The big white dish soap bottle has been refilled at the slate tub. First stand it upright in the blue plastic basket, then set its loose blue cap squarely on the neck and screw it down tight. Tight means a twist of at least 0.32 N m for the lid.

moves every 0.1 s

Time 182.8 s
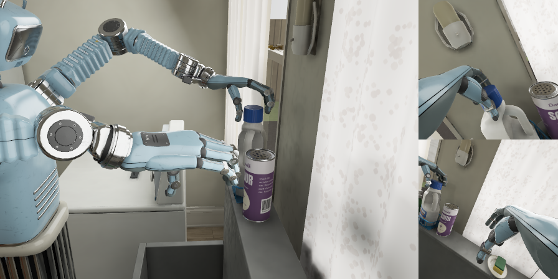C520 R495569380516593532594476523086t517538627i525641627m506641628r489641622l472644606e386535323 L533566482528593476405531509072t516455628i525367627m506367627r488366622l472364607e423517537

hold
Lt500495500i500506500m500505500r500505500l500504500
hold
Lt500495500i500506500m500505500r500505500l500504499
L500500500t500501500i500506500m500505500r500505500l500504499
L500500500i500501500m500505500r500505500l500505500
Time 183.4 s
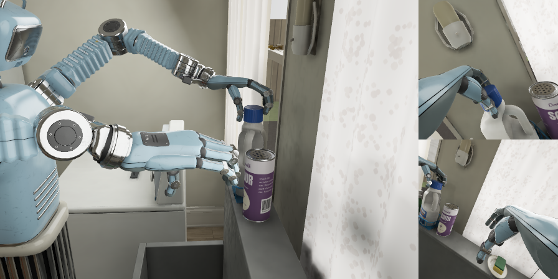C520 R495569380516593532594476523086t517538627i525641627m506641628r489641622l472644606e386535323 L533566482528593476405531509062t516452628i525374627m506373627r489373622l472370606e423517537

Lt500499500m500500501r500506500l500506500
Lt500492500i499503500m500500501l500505500
Lt500485501i499508501m500502500
Lt501482500i499513500m500506499
Lm500507499
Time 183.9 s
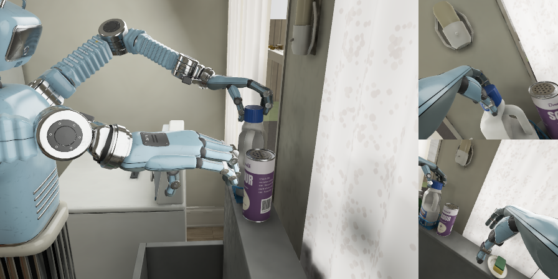C520 R495569380516593532594476523086t517538627i525641627m506641628r489641622l472644606e386535323 L532566482528593476405531509055t516445629i525374627m506373628r489378622l472376606e423517537

Lt501487499i499514499m500508499r500501500l500501500
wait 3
L500500500t500489499i499511500m500506499
Lt500496500i500504500m500502500
Lt500501500i500499500m500499500r500499500l500499500
Lt500503500i500497500m500497500r500497500l500497500
Lt500504500i500495500m500495500r500494500l500494500
Lt500507500i500494500m500494500r500488500l500489500
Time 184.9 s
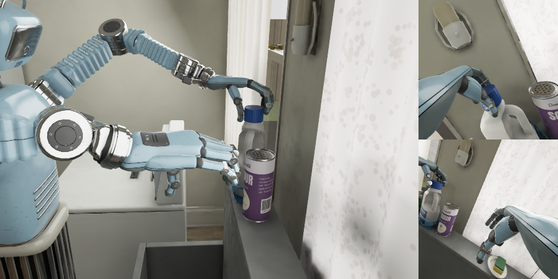C520 R495569380516593532594476523086t517538627i525641627m506641628r489641622l472644606e386535323 L532566482528593476405531509062t516449629i525371627m506370628r489376622l472373606e423517537

Lt500508499m500496500
Lt500507499i500498500m500499500l500494500
Lt500502499
hold
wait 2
Lt500495500i500505500m500504500r500505500l501505500
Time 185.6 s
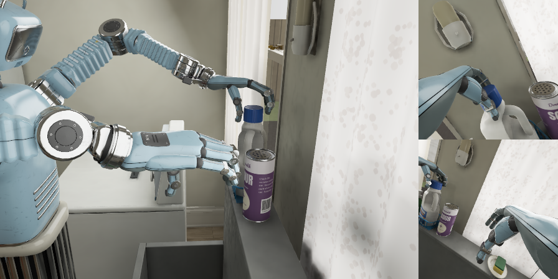C520 R495569380516593532594476523086t517538627i525641627m506641628r489641622l472644606e386535323 L533566482528593476405531509072t516455628i525367627m506367628r489366622l472364606e423517537

Lm500505500
Lt500495500i500505500m500505500r500505500l500505500
Lt500501500i500505500m500505500r500505500l500505500
Li500505500m500505500r500505500l500505500
Li500505500m500505500r500505500l500505500
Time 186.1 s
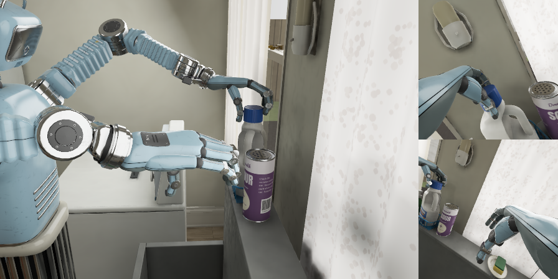C520 R495569380516593532594476523086t517538627i525641627m506641628r489641622l472644606e386535323 L533566482528593476405531509062t516453628i525375627m506374628r489375622l472373606e423517537

Lt500496500i499501500m500500499r500504500
Lt500488500i499504500m500501499
Lt500482500i499508500m500503499
Lt501483500i499511500m500506500
Lt501484499i499514499m500509499r500502500l500502500
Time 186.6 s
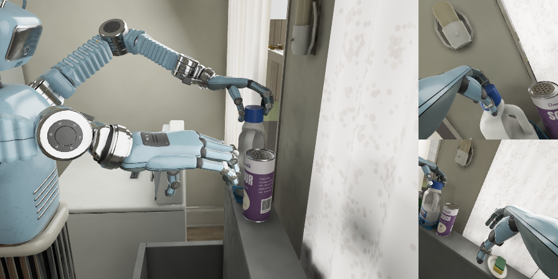C520 R495569380516593532594476523086t517538627i525641627m506641628r489641622l472644606e386535323 L533566482528593476405531509055t516446628i525374627m506373627r489378622l472375606e423517537

hold
L499500501l500502500
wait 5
L500500501
hold
L500500501
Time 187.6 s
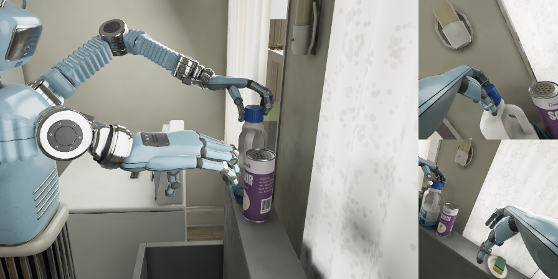C520 R495569380516593532594476523086t517538627i525641627m506641628r489641622l472644606e386535323 L533566482528593476405531509055t516446628i525374627m506373627r489380622l472377606e423518537

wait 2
Lt500492500i499508500m500505500
Lt500499500i500501500m500501500
Lt500502500i500498500m500498500r500498500l500498500
Lt500504500i500496500m500496500r500495500l500495500
Lt500508500i500493500m500493500r500488500l501492500
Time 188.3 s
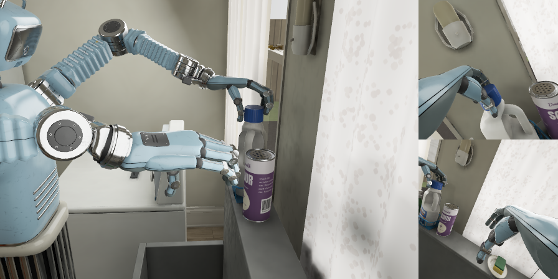C520 R495569380516593532594476523086t517538627i525641627m506641628r489641622l472644606e386535323 L532566482528593476405531509063t516450628i525371628m506370627r489376622l472374606e423518537

Lt500508500i500493500r500488500l500488500
Lt500507500i500497500m500498500r500492500
Lt500502500
Li500501500
Lt500499500
hold
Lt500499500
hold
